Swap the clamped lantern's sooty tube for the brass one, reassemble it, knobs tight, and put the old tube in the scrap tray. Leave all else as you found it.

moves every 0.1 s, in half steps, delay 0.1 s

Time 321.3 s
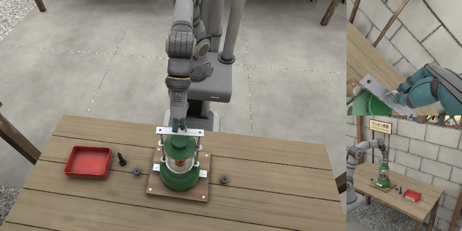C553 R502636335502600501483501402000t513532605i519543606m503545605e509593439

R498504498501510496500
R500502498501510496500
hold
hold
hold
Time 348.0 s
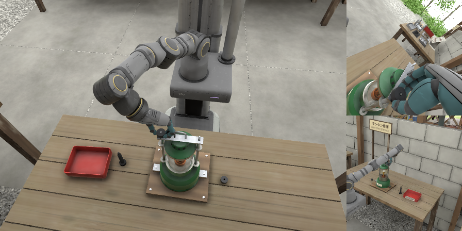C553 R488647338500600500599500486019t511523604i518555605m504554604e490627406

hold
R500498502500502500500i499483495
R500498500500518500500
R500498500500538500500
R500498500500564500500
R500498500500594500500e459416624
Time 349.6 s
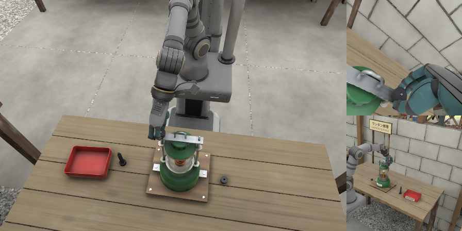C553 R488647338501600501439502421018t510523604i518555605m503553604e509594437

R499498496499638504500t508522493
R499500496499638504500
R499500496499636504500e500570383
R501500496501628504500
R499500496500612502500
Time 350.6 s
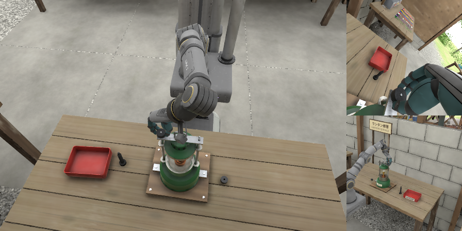C553 R487647338500600500411500546021t510521604i518556606m503554605e512615405

R500500498502436500500t501498500i500502500m500502500
R502498498500402500500t501497500i500502500m500502500
R502498500500380500500t501495500i500505500m501505500
R502498502500368500500t501497500m501506500e489422621
R503500504500364500500m500504500
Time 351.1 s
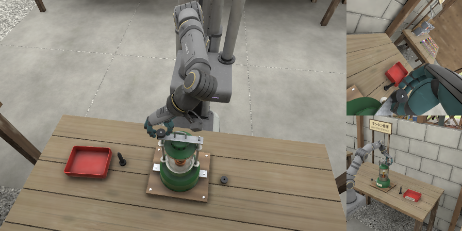C553 R487647337500600500402500480031t511517604i518561606m504560605e510600423

R502500502500364500500t501500500
R502500502500364500500
R500500500500364498500
R498498500498364498500
R496498499498364498500e426516516
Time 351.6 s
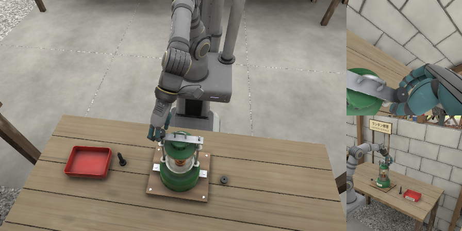C553 R488648338500600502464502407033t512516604i518562606m503561605e508593439

R497496496496364499500
R497494496497362496500
R498494498497362496500
R496496501499362496500
R496498501499366496500t501505500i500493499m500495500
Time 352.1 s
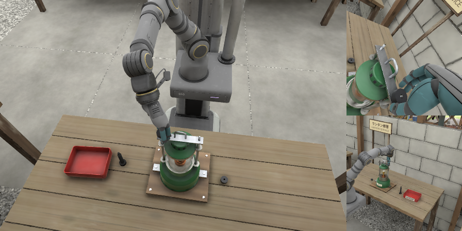C553 R488647338498600501551501414033t512516604i518562606m503561605e490601437

R496502501500374498500
R496504501502390498500t500505500
R498504500502416498500t500499500i500495500m500495500
R500506502502444500500t500502500i500498500m500499500
R501504504502472500500t501511497i499492498m500497499
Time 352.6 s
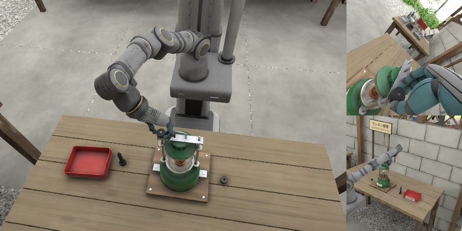C553 R488647337500600499598500481024t513520605i518556606m503555605e487625409

Rt502521494i499487496m501496498
Rt502523492i499484494m501494497
Rt503523492i500483494m501493497
hold
Rm500493498
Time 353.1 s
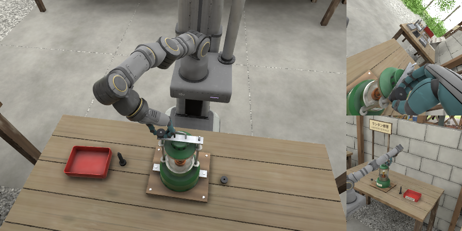C553 R488647338500600500599500486019t511523604i518555605m504554604e489627406

R500498500500518500500
R500498500500538500500
R500498502500568500500
R502498502500598500500e460410628
R502500502500622500500t506522492m500495498
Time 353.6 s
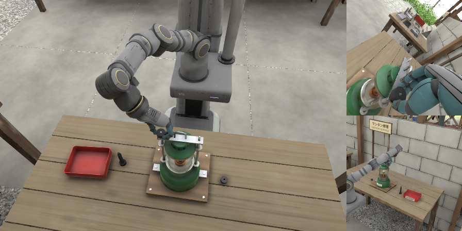C553 R487647337500600500589501455018t511523604i519555605m504553604e482617420

R502500502500632500500
R502500502498636500500
R502500500498638500500
R502502500498638500500t507523492
R502500500498638500500
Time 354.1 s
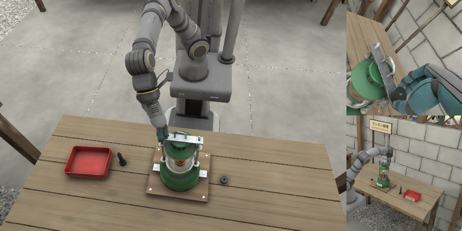C553 R487647338499600501512501401018t510523604i519555605m503553604e497597439

R502500500498638500500
R502500498496638501500
R502498498496638501500t509523492i498483494
R501498496496638503500
R501500496496638503500
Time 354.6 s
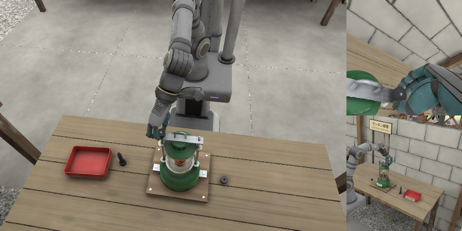C553 R487647338501600501423502436018t511523604i519555605m503553604e510595434

R501500496499638504500
R499500496499634504500e500570383
R499500496500628502500
R499500496498610502500
R499500496500584502500
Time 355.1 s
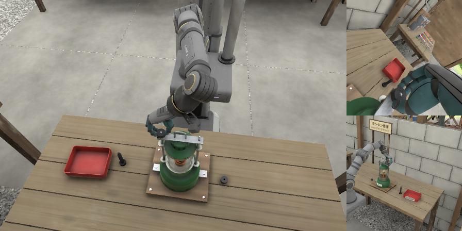C553 R488647338501600500403501524018t511523604i519555605m503553604e510608412

R499500496500554502500t505512497i499491498m500498499
R499500496500530502500t500499500i500499500m500499500
R497500496498500500500i500501500m500501500
R499500496500468500500t500498500m500501500
R500500498500432500500t500498500i500502500m500502500
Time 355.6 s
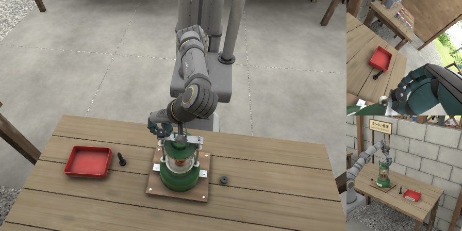C553 R487647337500600500409500540023t511521604i519557606m503555605e512614407

R500500498500400500500t501497500i500502500m500502500
R500500500498378500500t501496500i500505500m501505500
R500498502500368500500i499503500m501505500e489422621
R503498504500366500500t501498500
R502498502500364500500
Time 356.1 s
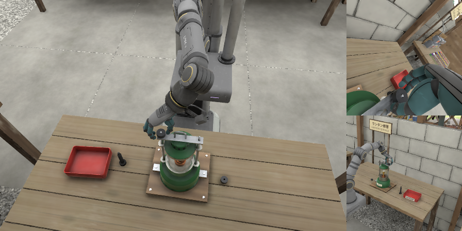C553 R488647337500600501409500458032t512517604i519561606m503561605e509597429

R502500502500364498500
R500498500498364498500
R496498499498366498500
R495496497496366499500e421520515
R495496497498364498500
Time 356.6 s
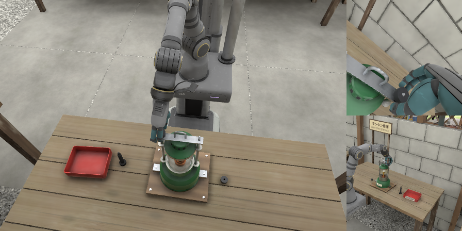C553 R488648338499600502485502401032t512517604i518561606m504562605e504594440

R496494499497362496500
R496492501497362496500
R496494501497362496500
R496498501499366496500t500505500i499494499m500495500
R496502501502374498500
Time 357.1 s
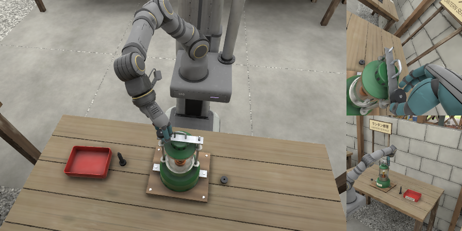C553 R488646338499600500576501434031t512517604i518560606m504561605e482610428

R496504501502394498500i500494500m500495500
R498504500502420500500t500498500i500496500m500495500
R500504502502448500500t500499500i500501500m500499500
Rt501509498i500494498m500498499
Rt502519495i500489496m500496498
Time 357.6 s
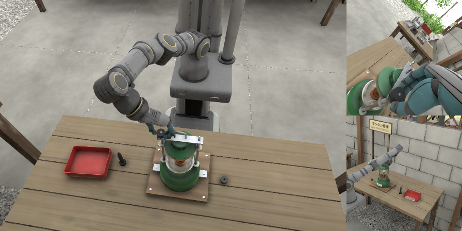C553 R488647337500600500599500485024t513520604i518557605m504555605e489627407

Rt502521494i500487496m500495498
R500500502i499486496m500494498
Rt502516496i499488497m500495499
Rt502516495
Rt502519494i499487496m501495498
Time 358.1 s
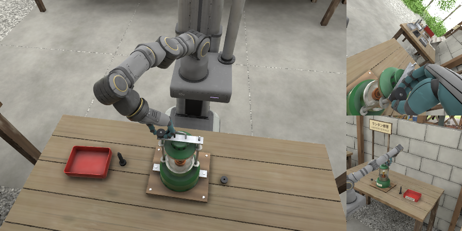C553 R488647338500600500599500485020t512522604i518556605m503554605e489627406

R500500500500502500500t503523492i499484494m501494497
R500498500500520500500
R500498500500540500500m500494498
R500498500500570500500i500485495m500495498
R500498500500600500500
R500500502500622500500e499398632
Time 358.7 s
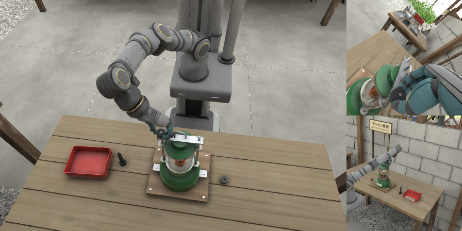C553 R488647337499600501588501452019t511523604i519555605m503553604e482616421

R502500502498632500500
R502500502498634500500
R502502500498636500500
R502502500498636500500t508522493i498485495
R502500500498636500500
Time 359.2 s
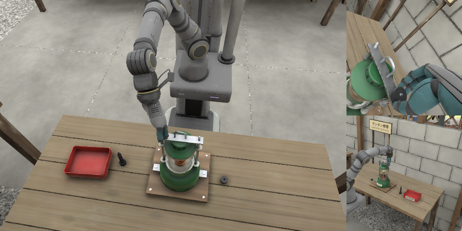C553 R488647338500600501509501400018t509523604i519555605m503553604e498596439

R502500498498634500500
R502500498498634500500
R502500498498636500500t509522492i498484494
R501500496498638502500
R501500496501638504500
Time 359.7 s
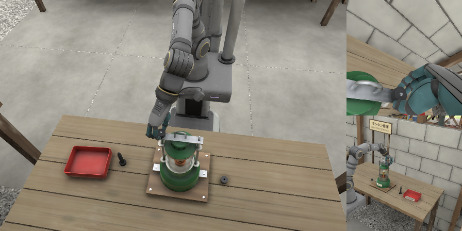C553 R487647338502600500422502438019t511523604i518555605m503553604e510595434

R501500494501638504500
R499500494501632504500e499572381
R499500496501626504500
R499500496502604502500
R499500496502580502500t507522492i499485495m501496499
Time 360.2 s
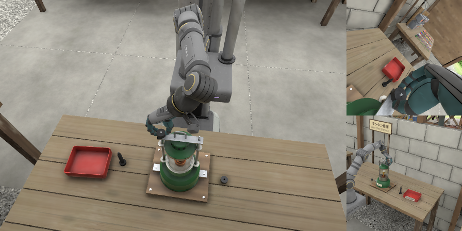C553 R487647338501600499403501526019t511523604i518555605m503553604e510608412

R499500496502550502500t504511497i500493498m500498499
R500500498500528502500t501500500i501500500m500499500
R500500498500496502500t501499500i500501500m500501500
R500500498500464500500t501498500i500502500m500502500
R502500498502428500500t501498500i499502500m500502500
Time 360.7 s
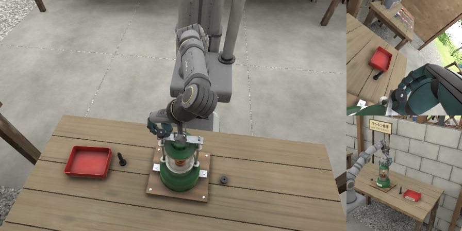C553 R487647338500600499410500543022t510521604i518557605m503555604e512615405

R502500498502396500500t501497500i500503500m500503500
R502498500502376500500t501496500i500504500m501505500
R502500502500366500500t501497500i500503500
R503500504500364500500t501499500e496442612
R502500502500364500500
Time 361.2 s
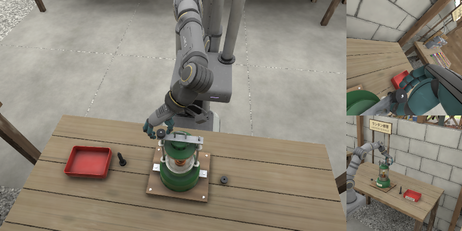C553 R488647337500600501410501457032t512517604i518561605m504561605e510597429

R502500502500364500500
R500500500498364500500
R498498498498364498500
R495496497498364498500e419520511
R497496496498362498500
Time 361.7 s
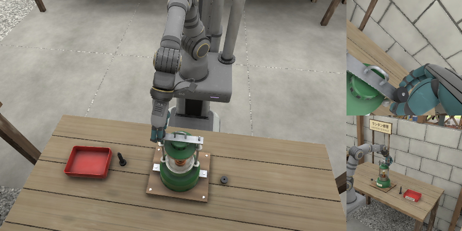C553 R488648338499600502487502401032t512517604i518561605m504561605e504594440

R498494498497362496500
R498494500497362496500
R496496501499362496500
R496500501499366496500t500505500i500495500m500496500
R496502499499374496500
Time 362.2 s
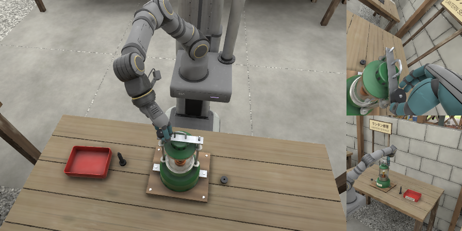C553 R488647338499600500577501436030t512518604i518560605m504561605e482610428

R498504500502396498500i500495500
R500506500502422500500t500504500i500495500m500496500
R502506502502452500500t500499500i500499500m500496501
R501504504502476500500
R501502504502490500500t500505499i500495499m500501500
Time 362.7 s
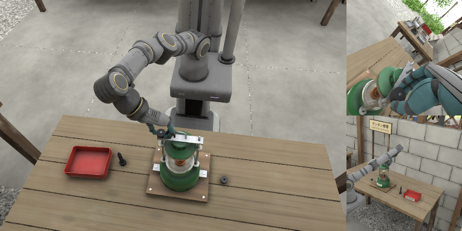C553 R488647338500600499599500484024t513519604i518557606m504555606e488626408

Rt501516496i500489497m500498498
Rt502523493i499483495m500494497
R500500500t502517495i499488496m500495498
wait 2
R500498498500522500500
R500498498500544500500
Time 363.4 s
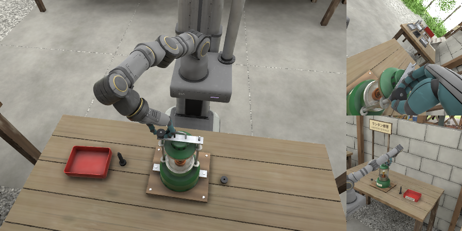C553 R488647338500600500599500486020t513522604i518555605m503555605e488626408

R500498498500576500500t501518495i499487496
R500498500500604500500t501521493i499485495m500495498e470408628
R500498500500624500500t501523492i499484494m500494498
R502500500498634500500
R500500498498638500500t502523492
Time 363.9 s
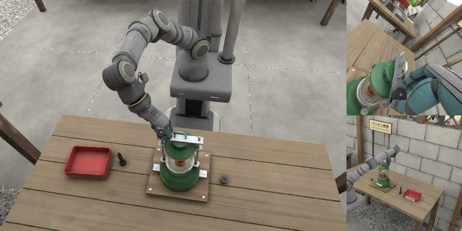C553 R488647338499600501570501429020t513522604i517555605m503555605e484607432

R500500498498638500500
R498502498498636500500t503521493i500486496m501495498
R498500498498636500500t503523492i500485495m501494498
R498500498498636500500
R498500498498636500500t504523492
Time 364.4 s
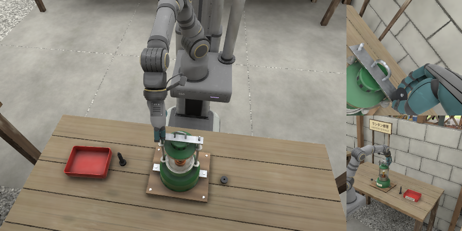C553 R488648338500600501478501403020t511523604i518554605m504555605e507593439

R498500498498636502500
R498498498498636502500
R498498498499638504500e495540408
R498500498501638504500
R498500498501634504500
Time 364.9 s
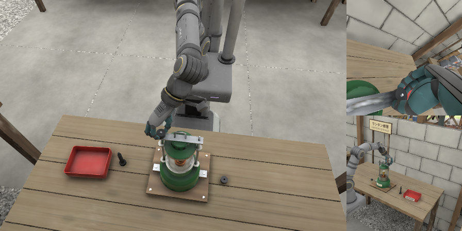C553 R488647337501600500406501465020t511523604i519554605m504556605e509599425

R498500500500626502500
R500500500502604502500
R500500500502576502500t506521493i499487495
R500500502502548502500t503510498i499494498m500497499
Rt500499500i500501500m500500499
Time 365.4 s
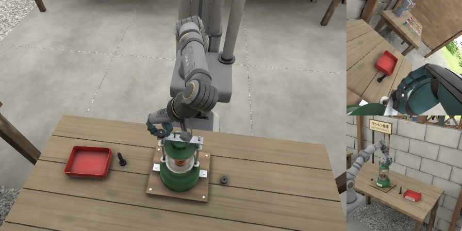C553 R487647337500600499409500540019t510523604i519554605m504556605e512614406

R500500500502494500500t500499500m500501500
R500500500502462500500t500498500i500501500m500502500
R500500500502424500500t500498500i500502500m500502500
R500500502502394500500t500496500i500504500m500504500e482414602
R500498502500376500500t501496500i500505500
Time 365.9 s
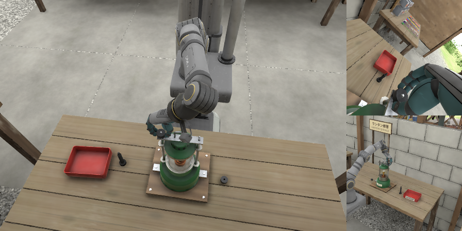C553 R487648337500600500402500521025t510520604i519557605m504558605e510605415

R503498504500366500500t502497500i499504500
R504500501500364500500t502499500
R502500502500364500500
R500500502500364500500
R498498500500364500500
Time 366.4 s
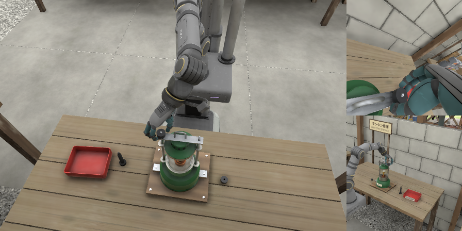C553 R488648338500600501428501431032t512517604i518561605m504561605e510594437

R498498498498364498500e448504529
R495498497498364498500
R495496497497364496500
R498494498497362496500
R498494500497362496500
